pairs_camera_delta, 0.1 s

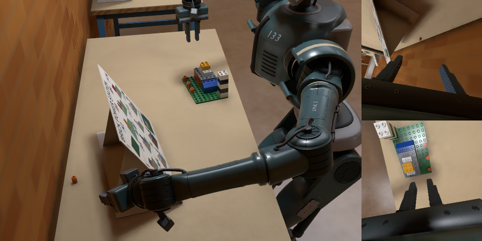R 45 -310 1783, 4 82 57, -95 20 -22, 23. L -135 157 1080, -44 11 89, -81 37 -45, 79. Base. Camera 977, -4 -82 -58

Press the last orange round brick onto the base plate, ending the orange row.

R: rotation rx=+0.0 ry=+0.1 rz=-0.1 | L: position x=+0 y=+0 z=+0 | base forward=+0 left=+0 turn_left=+0.0
